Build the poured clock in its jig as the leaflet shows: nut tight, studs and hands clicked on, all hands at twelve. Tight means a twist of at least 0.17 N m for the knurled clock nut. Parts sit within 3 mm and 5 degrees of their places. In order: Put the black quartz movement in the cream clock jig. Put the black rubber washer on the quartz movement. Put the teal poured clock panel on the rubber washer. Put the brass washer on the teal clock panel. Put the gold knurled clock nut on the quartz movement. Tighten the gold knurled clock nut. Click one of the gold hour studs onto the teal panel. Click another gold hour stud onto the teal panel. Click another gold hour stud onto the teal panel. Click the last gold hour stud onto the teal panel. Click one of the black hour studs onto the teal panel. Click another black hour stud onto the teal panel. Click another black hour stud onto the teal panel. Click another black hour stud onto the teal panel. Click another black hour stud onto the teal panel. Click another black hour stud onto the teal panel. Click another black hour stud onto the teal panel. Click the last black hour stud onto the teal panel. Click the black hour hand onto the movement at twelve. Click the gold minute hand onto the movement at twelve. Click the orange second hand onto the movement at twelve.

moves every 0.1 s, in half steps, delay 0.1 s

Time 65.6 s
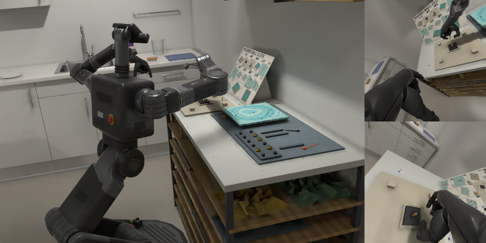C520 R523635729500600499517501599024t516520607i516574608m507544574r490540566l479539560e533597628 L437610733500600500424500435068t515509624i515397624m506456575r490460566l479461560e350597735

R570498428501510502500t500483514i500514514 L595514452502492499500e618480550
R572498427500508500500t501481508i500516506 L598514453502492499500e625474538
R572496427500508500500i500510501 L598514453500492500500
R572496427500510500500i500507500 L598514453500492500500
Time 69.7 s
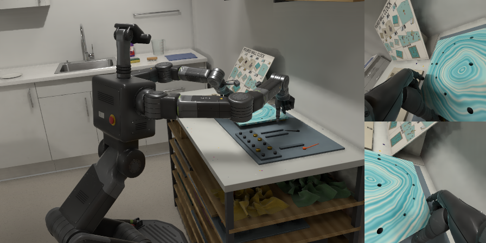C520 R609647646499600499552501585066t515491624i515602625m507544574r490540566l479539560e547605567 L550647683500600500448500415066t515509624i515398625m506456575r490460566l479461560e468597702

hold
Rt500504500i500497500 Lt500497500i500505500
Rt500506500i500494500 L496498500t500495500i500507500
Ri500494500 Lt500495500i500506500
Rt500505500i500495500 Lt500495500i500506500
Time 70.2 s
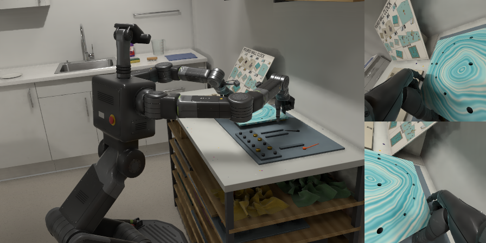C520 R609648646500600499552501585059t515496624i515597625m507544574r490540566l479539560e547605567 L550648682500600500448500415059t515505624i515404625m506456575r490460566l479461560e468597702

Rt500506500i500494500 Lt500495500i500507498
Rt500506500i500494498 Lt500495500i500507496
Rt500506498i500494496 Lt500496501i500504501
Rt501507500i501494501l500500499 Lt501490501i501509503m500500497r500500497l500500498
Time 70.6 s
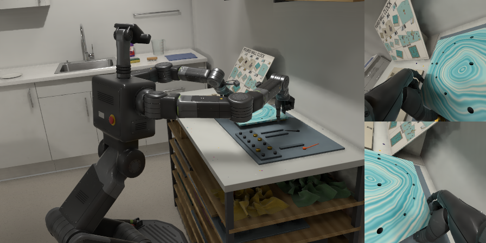C520 R609648646500600499552501585051t514501624i515591624m507544574r490540566l479539560e547605567 L550648683500600500448500415052t515501624i515410622m506456575r490460566l479461560e468597702

Rt501512501i501489503m500500497r500500497l501500497 Lt501483501i501516503l501500497
Rt502517502i501483503 Lt502482501i502517501m500500497r500500497
Ri501483501m500500497r500500497 Lt504483500i502518499m500500497r500500497l501499497
Rt504517499i502482498m500500497r500500497l501500497 Lm500500497r500500497
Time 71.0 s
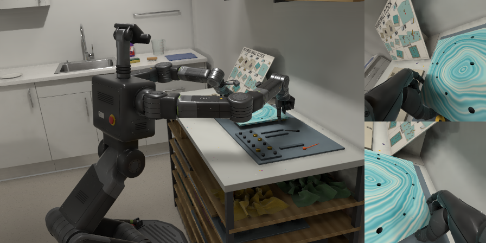C520 R610647646500600499553501585044t512506625i514587626m507544571r490540563l479539557e547605567 L550647683500600500448500415045t512495625i514413626m506456571r490460563l479461557e468597702

Rt505515499m500500497 Lm500500497r500500497l500500498
R492498503m500500497r500500497 Lt505485500m500500497r500500497l500500498
Rm500500497r500500497l500500498 Li502514499m500500497l500500498
Lt506485500m500500497r500499497l500499498
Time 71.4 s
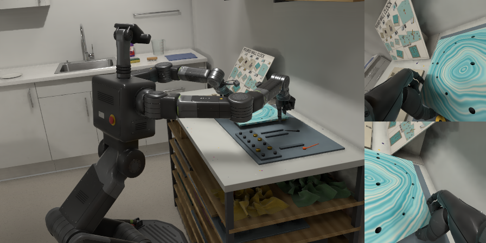C520 R610648645500600499553501585042t512508624i514585625m507544568r491540560l480539555e547605567 L550648683499600500448500414045t512495625i514415625m506456567r490460560l479460554e468597702

Rm500500497r500501497l500501498
Lm500500497l500499498
R492492505 L501494497m500499498r500499498
R492488505t506514499m500501498r499501499l500501499 L501490497
R492484505 L500484496
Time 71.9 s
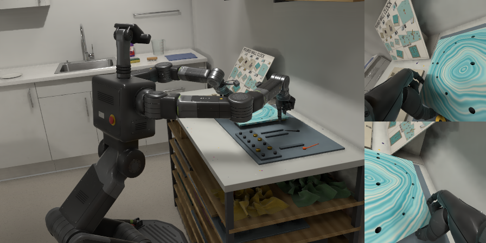C520 R610647645500600499553501585042t512508624i514585625m507544564r491541557l479540552e547605567 L550647683499600500448500415045t512495625i514415625m506456564r490459557l478459552e468597702

R492478505 L500478496t507485500m500499499r499498499l500499499
R492464505t506515500i502486499r500502499l500501499 L500464496
R492450505 L501450497
R492446505 L501446497
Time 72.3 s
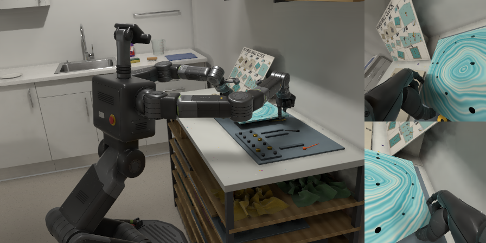C520 R610644645500600499553501585042t513508624i514585625m507545563r490542557l479541551e547604567 L550644683499600500448500415045t513495625i514415625m506455563r490457556l478458551e468595702

R492452505 L501452497
R492470505 L500470496
R490486507
hold
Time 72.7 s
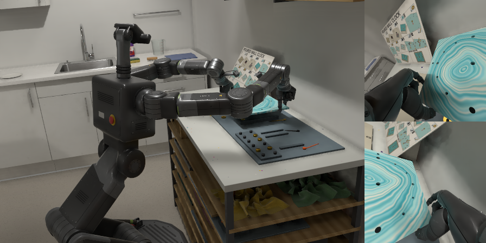C520 R610635645500600499553501585042t513508625i514585625m507545563r490543556l478542551e547601568 L550636683499600500448500415045t513495625i514415625m506455562r490457555l478458550e467591702

hold
hold
L501494497 B499506494
B498515484
Lt508485500i501514499 B497526473
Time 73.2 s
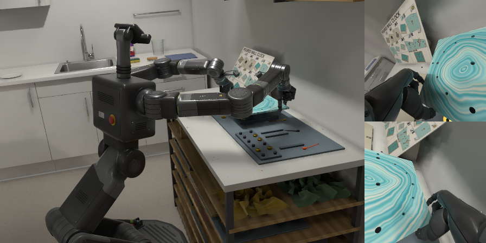C520 R610636644500600499553501585042t513508625i514585625m507545563r490543556l478542551e546601568 L550636683499600500448500415045t513495625i514415625m506455562r490457555l478458550e467591702

B495537463
Rt507515499 L496492500 B494546454
B494554445
B495560439
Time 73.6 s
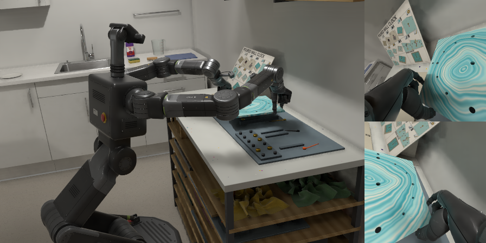C520 R601635635500600499562501579042t513508625i514585625m507545563r490543556l478542551e530601565 L545635679499600500439500421044t513494625i513416625m506455562r490457555l478458550e465591708

R494496509 B495563436
B494566432
B494565433
B494565434
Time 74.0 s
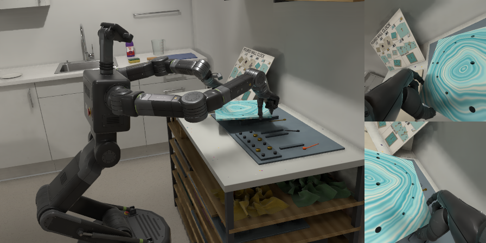C520 R582635620500600499576501565041t513508624i514585625m507545563r490543556l478542551e499601565 L536635674499600500424500435044t513494625i513416625m506455562r490457555l478458550e463591717

B494561438
B494556443
B495548451
B496540459
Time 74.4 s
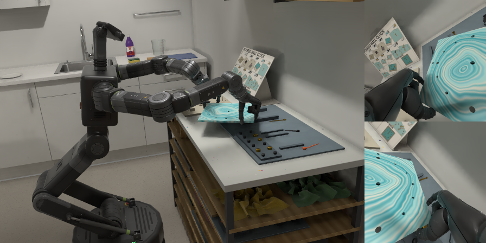C520 R562635609500600499587501550041t513508624i514585625m507545563r490543556l478542551e470601571 L526635671499600500413500450044t513494625i513416625m506455562r490457555l478458550e463591726

B497531468
B497520479
B498509490
Rt508514499i502486499
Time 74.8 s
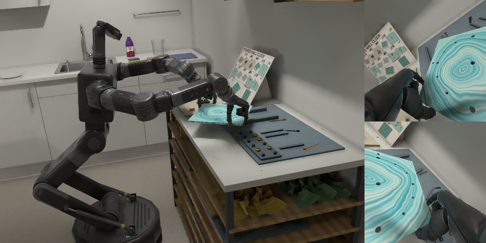C520 R550635605499600499591501541041t513508624i514585625m507545563r490543556l478542551e455601576 L522635670499600501409500459044t513494625i513416625m506455562r490457555l478458550e464591731

hold
L500494496499500498500
hold
hold
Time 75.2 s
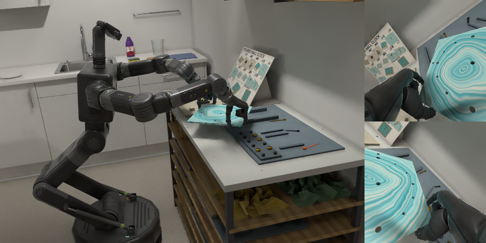C520 R550636603499600500592501540041t513508624i513585624m507545563r490543556l478542551e454601576 L521636669499600501409500459044t513494625i513416625m506455562r490457555l478458550e464591731

hold
hold
hold
R487496525502504499500 L501496513499504498500
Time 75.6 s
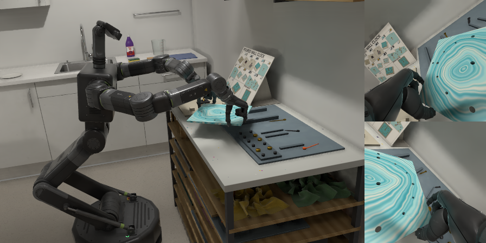C520 R550635604500600499591501540041t513508624i513585624m507545563r490543556l478542551e454601576 L521635670500600501409500459044t513494625i513416625m506455562r490457555l478458550e464591732

R478494543502510499500 L505494537499510498500
R465492563503516501500 L508494564497516499500
R457492578501522502500 L512494581497522499500
R454494587500524500500 L513494589497524499500
